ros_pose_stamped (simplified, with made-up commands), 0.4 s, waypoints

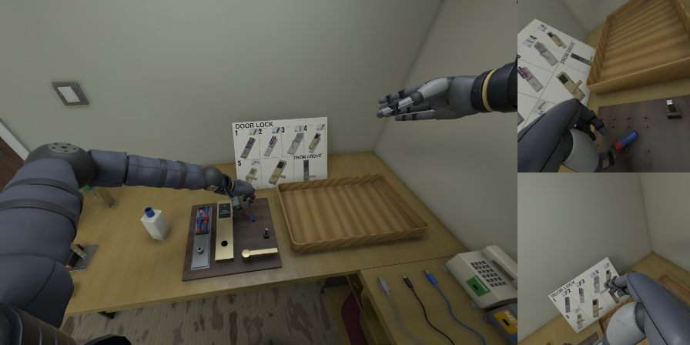R 583 -126 1299, 13 84 -52, 95 -26 -19, 96, tips 15 -12 123, 21 106 124, 4 106 125, -13 107 122, -28 104 102. L 581 195 876, 0 0 -100, -82 58 0, 12, tips 15 -28 124, 15 -66 126, 6 -44 75, -10 -40 66, -21 -39 60. Camera 131 21 1474, 72 19 -67, 26 -97 0
right_pose: {position: {x: 0.5828, y: -0.1257, z: 1.2986}, orientation: {x: -0.721, y: -0.492, z: -0.333, w: 0.356}}
right_gripper: {position: 0.0960}
right_thumb: {thumb_x: 0.0149, thumb_y: -0.0120, thumb_z: 0.1231}
right_index: {index_x: 0.0211, index_y: 0.1056, index_z: 0.1242}
right_middle: {middle_x: 0.0039, middle_y: 0.1063, middle_z: 0.1253}
right_ring: {ring_x: -0.0126, ring_y: 0.1067, ring_z: 0.1216}
right_little: {little_x: -0.0281, little_y: 0.1043, little_z: 0.1022}
left_pose: {position: {x: 0.5811, y: 0.1951, z: 0.8758}, orientation: {x: -0.461, y: 0.887, z: 0.001, w: 0.001}}
left_gripper: {position: 0.0118}
left_thumb: {thumb_x: 0.0148, thumb_y: -0.0279, thumb_z: 0.1241}
left_index: {index_x: 0.0151, index_y: -0.0658, index_z: 0.1256}
left_middle: {middle_x: 0.0065, middle_y: -0.0437, middle_z: 0.0746}
left_ring: {ring_x: -0.0099, ring_y: -0.0402, ring_z: 0.0656}
left_little: {little_x: -0.0213, little_y: -0.0391, little_z: 0.0597}

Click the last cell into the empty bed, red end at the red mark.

right_pose: {position: {x: 0.5825, y: -0.1253, z: 1.2984}, orientation: {x: -0.721, y: -0.492, z: -0.333, w: 0.356}}
left_pose: {position: {x: 0.5856, y: 0.1904, z: 0.8752}, orientation: {x: -0.465, y: 0.885, z: -0.001, w: 0.002}}
left_gripper: {position: 0.0113}
left_thumb: {thumb_x: 0.0147, thumb_y: -0.0283, thumb_z: 0.1242}
left_index: {index_x: 0.0150, index_y: -0.0661, index_z: 0.1256}
left_middle: {middle_x: 0.0064, middle_y: -0.0436, middle_z: 0.0746}
left_ring: {ring_x: -0.0094, ring_y: -0.0394, ring_z: 0.0649}
left_little: {little_x: -0.0208, little_y: -0.0392, little_z: 0.0591}
